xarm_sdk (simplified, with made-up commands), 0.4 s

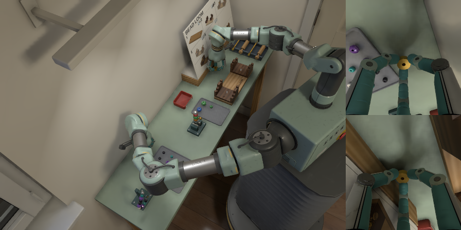R 643 -123 31, 5 2 -100, -77 63 -3, 19, tips 0 -18 146, 14 8 146, -15 9 146. L 492 457 42, 5 2 -100, 93 36 6, 18, tips 0 17 146, 14 -8 146, -16 -9 146. Base. Camera -197 658 1309, 49 -27 -83, -62 -78 -11
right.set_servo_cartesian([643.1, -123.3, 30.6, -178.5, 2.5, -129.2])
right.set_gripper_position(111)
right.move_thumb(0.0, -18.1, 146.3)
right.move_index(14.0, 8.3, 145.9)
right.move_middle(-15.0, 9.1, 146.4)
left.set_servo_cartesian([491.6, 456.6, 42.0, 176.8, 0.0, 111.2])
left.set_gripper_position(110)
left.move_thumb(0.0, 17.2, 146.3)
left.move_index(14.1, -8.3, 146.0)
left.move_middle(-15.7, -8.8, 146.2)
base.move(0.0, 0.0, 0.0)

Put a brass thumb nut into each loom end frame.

right.set_servo_cartesian([627.3, -135.5, 92.9, -172.4, 6.4, -120.9])
right.set_gripper_position(24)
right.move_thumb(0.0, -9.2, 142.2)
right.move_index(4.1, 3.2, 141.0)
right.move_middle(-4.0, 1.3, 140.1)
left.set_servo_cartesian([476.5, 378.6, 134.6, 165.6, 1.9, 116.9])
left.set_gripper_position(22)
left.move_thumb(0.0, 7.2, 142.0)
left.move_index(1.6, -1.5, 139.2)
left.move_middle(-1.6, -1.0, 139.1)
base.move(0.0, -0.2, 0.0)
